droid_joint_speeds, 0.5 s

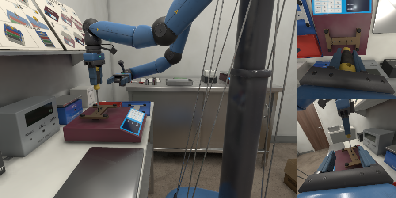R joints 38 8 67 83 -103 74, 472 -252 211, 40 91 -6, 91 -40 0, 70. L joints -34 38 64 0 -102 7, 555 -99 239, 0 0 -100, 44 90 0, 32. Torso joints 831. Base. Camera 463 740 363, -16 -96 -25, -99 17 -1

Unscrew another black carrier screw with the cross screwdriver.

[0.00, 0.00, 0.00, 0.00, 0.00, 0.00, 0.25, -0.01, 0.02, -0.04, -0.01, 0.01, 2.26, 1.00, 0.000, 0.000, 0.000, 0.000]
